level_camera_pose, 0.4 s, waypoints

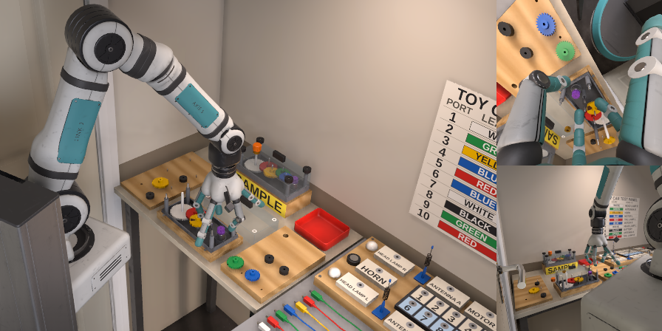R 0 1003 1181, 0 100 0, -73 0 68, 56, tips 0 -36 146, 113 -37 129, 21 29 146, -21 29 146, -111 -36 131. Base. Camera 1928, 4 58 82, 100 -7 0
R500751545500600500427500568056t500500500i500500500m500500500r500500500l500500500 B500500500

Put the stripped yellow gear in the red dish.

R488752562500600500400500495056l497499497
